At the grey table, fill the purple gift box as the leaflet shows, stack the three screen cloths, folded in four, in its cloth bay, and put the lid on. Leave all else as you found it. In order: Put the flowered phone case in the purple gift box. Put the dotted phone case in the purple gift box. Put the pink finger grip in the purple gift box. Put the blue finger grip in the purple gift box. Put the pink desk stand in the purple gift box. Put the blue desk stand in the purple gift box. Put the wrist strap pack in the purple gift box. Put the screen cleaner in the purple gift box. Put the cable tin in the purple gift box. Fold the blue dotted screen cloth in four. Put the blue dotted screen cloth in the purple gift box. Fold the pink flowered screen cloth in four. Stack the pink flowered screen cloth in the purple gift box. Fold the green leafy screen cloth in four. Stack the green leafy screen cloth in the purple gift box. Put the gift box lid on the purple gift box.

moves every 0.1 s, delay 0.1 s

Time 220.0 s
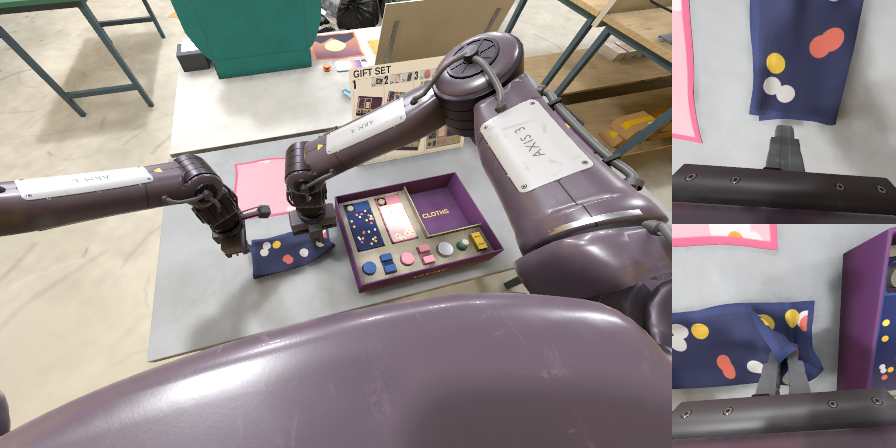C560 R481662331501600499597500524009e540548326 L433663322500600499524499403000e389553278 E486560

R502503499
R502507499
R503512499
R503514500
R504515500
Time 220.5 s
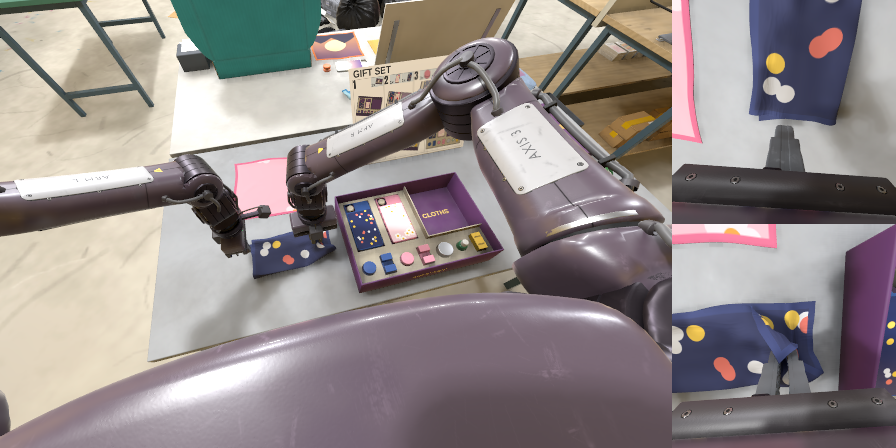C560 R481665331501600499597500524009e539550326 L433663322500600499524499403000e389553278 E486560

R504515500501500501500
R503511499
R502506499
R501503499
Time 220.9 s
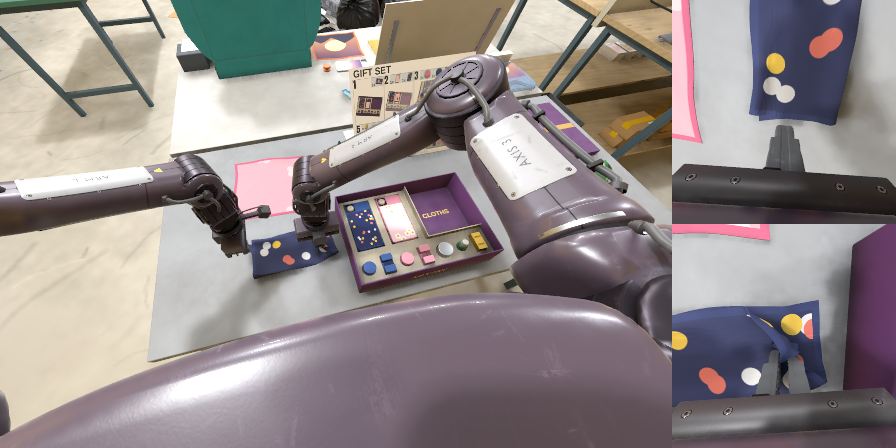C560 R482672331500600500597500524009e539554325 L433663322500600499524499403000e389553278 E486560

hold
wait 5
R501500500500500500510
R502500500500500500507
hold
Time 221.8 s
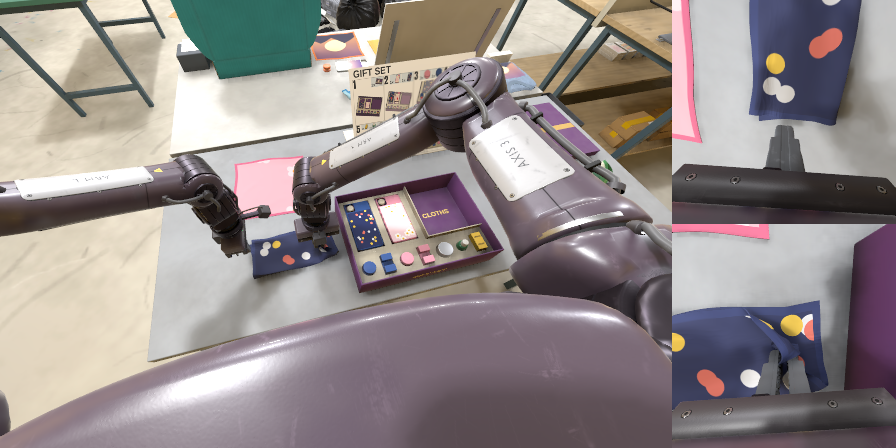C560 R482672331500600500597500524009e539554326 L433663322500600499524499403000e389553279 E486560

hold
R501500499500500500506
R501500499
hold
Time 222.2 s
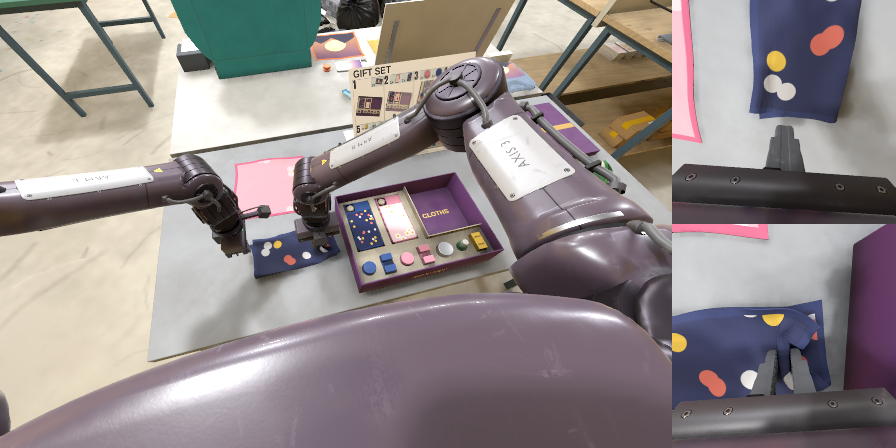C560 R482672332500600500597500524016e539554326 L433663322500600499524499403000e389553279 E486560

hold
R502499499500500500507
hold
R502500500
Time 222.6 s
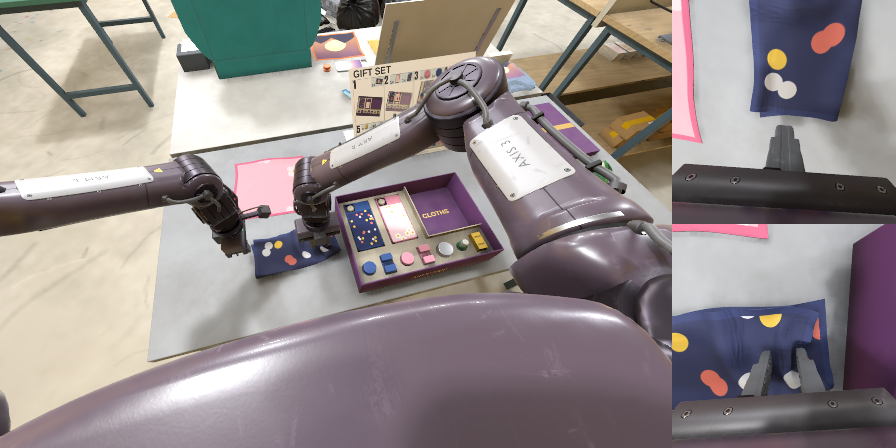C560 R483672331500600500597500524029e539554326 L433663322500600499524499403000e389553278 E486560

hold
R501500499500500500507
R501501499
hold
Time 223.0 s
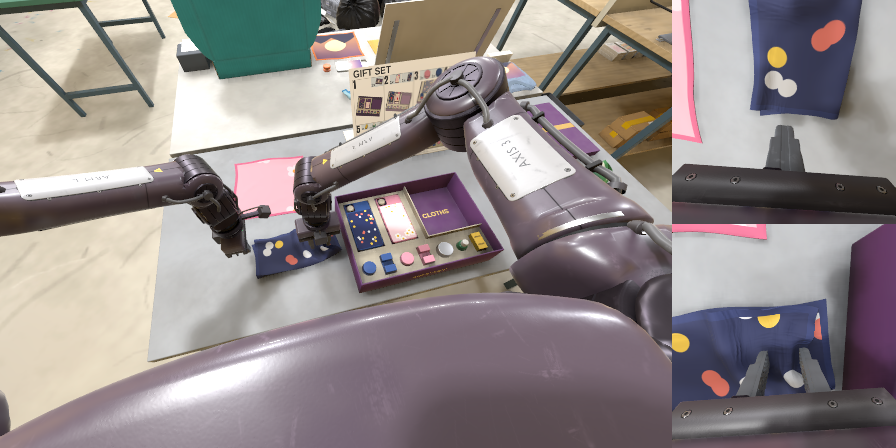C560 R483672332500600500597500524036e539554326 L433663322500600499524500403000e389553278 E486560

R502500499
R502500499500500500507
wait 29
R501500500
hold
hold
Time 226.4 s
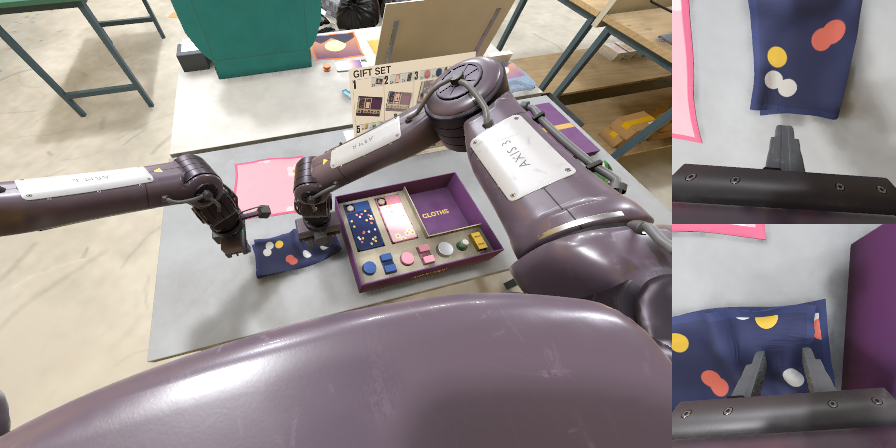C560 R483672332500600500597500524042e540554326 L433663322500600499524499403000e389553279 E486560

R501500499
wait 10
R501499499
hold
R501500500
hold
R501500499
hold
R501500499500500500506
